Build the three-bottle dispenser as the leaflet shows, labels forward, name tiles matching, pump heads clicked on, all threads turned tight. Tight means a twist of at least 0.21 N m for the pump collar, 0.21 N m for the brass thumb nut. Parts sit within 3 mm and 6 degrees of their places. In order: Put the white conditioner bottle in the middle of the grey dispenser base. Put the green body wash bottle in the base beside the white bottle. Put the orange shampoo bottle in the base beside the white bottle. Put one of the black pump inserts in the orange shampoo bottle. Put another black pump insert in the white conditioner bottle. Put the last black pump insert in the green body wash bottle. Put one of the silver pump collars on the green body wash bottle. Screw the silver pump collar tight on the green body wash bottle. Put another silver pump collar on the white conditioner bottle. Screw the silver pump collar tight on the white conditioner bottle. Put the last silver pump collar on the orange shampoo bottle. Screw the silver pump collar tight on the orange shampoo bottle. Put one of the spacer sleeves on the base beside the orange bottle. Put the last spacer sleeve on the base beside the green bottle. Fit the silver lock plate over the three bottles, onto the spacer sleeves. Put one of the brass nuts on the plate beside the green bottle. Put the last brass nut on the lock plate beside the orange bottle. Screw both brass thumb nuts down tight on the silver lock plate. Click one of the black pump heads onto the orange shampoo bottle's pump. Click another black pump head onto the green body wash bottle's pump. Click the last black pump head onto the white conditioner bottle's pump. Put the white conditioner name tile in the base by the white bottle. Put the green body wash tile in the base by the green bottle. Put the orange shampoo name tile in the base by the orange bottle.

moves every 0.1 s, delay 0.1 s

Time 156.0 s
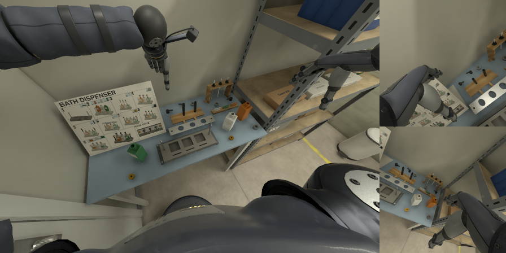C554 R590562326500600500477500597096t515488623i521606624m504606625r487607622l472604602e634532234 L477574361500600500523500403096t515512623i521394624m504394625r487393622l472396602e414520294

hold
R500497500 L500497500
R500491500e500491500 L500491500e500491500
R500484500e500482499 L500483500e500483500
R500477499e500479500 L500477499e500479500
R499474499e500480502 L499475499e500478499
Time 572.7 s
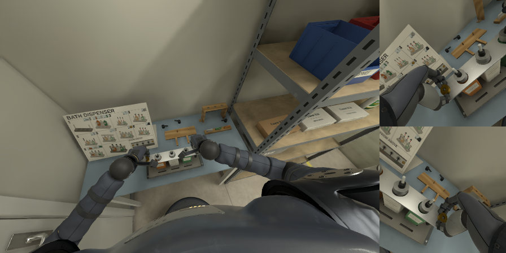C554 R509656323500600499481501598018t515530623i523561624m506566625r490540561l479540555e594616279 L445656309499600500498500400021t515470624i524433625m506436624r490460560l479460555e403620218

R499499500500542499500t503512497i500497499l500500498 L500499500500551499500t500489497i499508498l500499498
R499499499500526500500 L499499499500531498500m500505498r500499498l500499498
R499499499500510500500i499496499m499491497r500501498l500501498 Lr500499498
Ll500499498
hold
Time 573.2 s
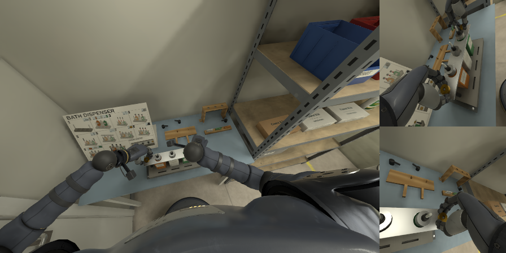C554 R509656323500600500530500595017t516532623i523561624m506567625r490541557l478541552e576626273 L445656308500600500443500418020t515469624i524433625m506436624r490458557l478459552e383604225

Rt501508498i500497499m500493497r500501499 Lt500493498i499506498m500503499r500499499
Rt500502499i500499499m500498499r500500501 Lt500498500i500502500m500501500r499500500l500500501
R500500499500499500500t500499500i500501500m500501500l500500501 Lt500501500i500499500m500499500r500500501
Rt500498500i500502500m500502500 Lt500502500i500498500m500498500
R500499499500496500500t500497500i500503500m500503500 L500499499500496500500t500503500i500497500m500497500
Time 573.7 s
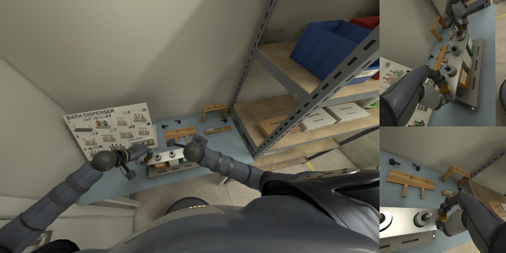C554 R509656323500600500529500596019t517531623i523563624m505568625r490541557l478541552e576626273 L445656308501600500443500418023t515471624i524432626m506435625r490458557l478458552e383604225

R500499499500481500500t500496500i500504500m500503500e523490508 L501500499500477500500t500503500
R500500499500465500500m500503500 L501500500500457501500
R502500499500457500500t500497500m500501500 L502499500500448501500t500502500m500499500r500501501l500501501
R503500500500456501500t499497501i500502501m501499500r500500503l500500502e546468519 L501499500500446501500m500499500
R502500501500456501500i500503501r500500504l501498505 L500499501500446501500t500502500m500498500r500501504l500500503
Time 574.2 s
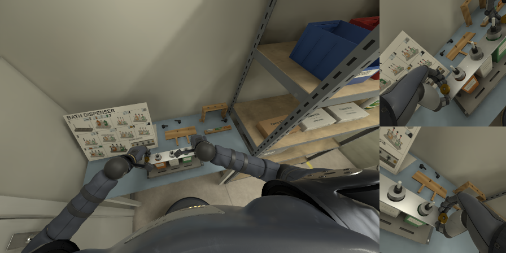C554 R508656323501600500476500597028t516527623i523567624m505572626r490541558l478541552e590619278 L445656308501600500503500400028t515474624i524429626m506432625r490459558l478459552e396616219

R500499501500455501500t499502501i500499501m501496500r500499508l501498507 L499500501500446501500t500497501i500505500m500503501r500501508l501502507
R499499501500455501500t499505500i500496500m500495500 L499501501500446501500i500506500
R500499501499459501500i500495500m500494500 L500500500500450501500m500505500e562515520
R501499502500475501500t500503499i500499499m500499499 L501499500500469501500t501498499i499501499m500501499
R501499503500494501500t499506498i500499499m500499499r500500499l500500499 L501500501499492501500t502493498i499503499m500502499r500500498l500500499
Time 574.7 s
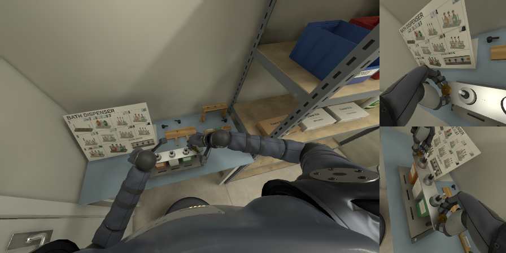C554 R508656323501600500415501552023t517527625i524564625m506566626r490540566l479539559e606600291 L445656308501600501583499444024t514473625i524434626m506435626r490460566l479461559e432631222

R499500501500516500500t499512497i499497499m500497498r500500497l500500497 L499500501499520501500t501489497i499505498m500503498r500500497l501500497
R498499501500535500500t499514496i499495499m500495498l501500497 L498500500500543500500t500494498i500503499m500501499
R498499501500544500500r500500497 L498500499501552500500t500494499i500503500m500502500r500500497l501499497e433480483
R498499502501546500500i500497499m499493498r500500497l501501498 L498500500501554500500t498493498m500502499r500500497
R499499502501546499500l501500498e462536480 L498500501500555499500t498492498i499505499m500504499l500500498
